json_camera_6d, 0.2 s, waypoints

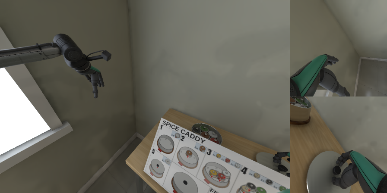R 702 360 490, 1 83 56, 14 -55 82, 43, tips 15 18 125, 24 76 125, 6 76 126, -10 40 66, -21 39 60. L -229 -34 481, 0 85 53, 15 52 -84, 96, tips 15 12 123, 21 -106 124, 4 -106 125, -13 -107 122, -28 -104 102. Base. Camera 1461, 0 -85 -53
{"right": {"position": [0.702, 0.360, 0.490], "rotation": [-0.990, -0.072, 0.119, 0.139, -0.554, 0.821], "gripper": 0.043, "thumb": [0.015, 0.018, 0.125], "index": [0.024, 0.076, 0.125], "middle": [0.006, 0.076, 0.126], "ring": [-0.010, 0.040, 0.066], "little": [-0.021, 0.039, 0.060]}, "left": {"position": [-0.229, -0.034, 0.481], "rotation": [0.989, -0.075, 0.126, 0.147, 0.520, -0.842], "gripper": 0.096, "thumb": [0.015, 0.012, 0.123], "index": [0.021, -0.106, 0.124], "middle": [0.004, -0.106, 0.125], "ring": [-0.013, -0.107, 0.122], "little": [-0.028, -0.104, 0.102]}, "base": [0.000, 0.000, 0.000]}

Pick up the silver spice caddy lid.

{"right": {"position": [0.702, 0.365, 0.492], "rotation": [-0.990, -0.080, 0.115, 0.140, -0.554, 0.821], "gripper": 0.032, "thumb": [0.015, 0.025, 0.125], "index": [0.024, 0.071, 0.125], "middle": [0.006, 0.070, 0.126], "ring": [-0.010, 0.040, 0.065], "little": [-0.022, 0.040, 0.059]}, "left": {"position": [-0.230, -0.034, 0.481], "rotation": [0.989, -0.075, 0.125, 0.146, 0.520, -0.842], "gripper": 0.096, "thumb": [0.015, 0.012, 0.123], "index": [0.021, -0.106, 0.124], "middle": [0.004, -0.106, 0.125], "ring": [-0.013, -0.107, 0.122], "little": [-0.028, -0.104, 0.102]}, "base": [0.000, 0.000, 0.001]}
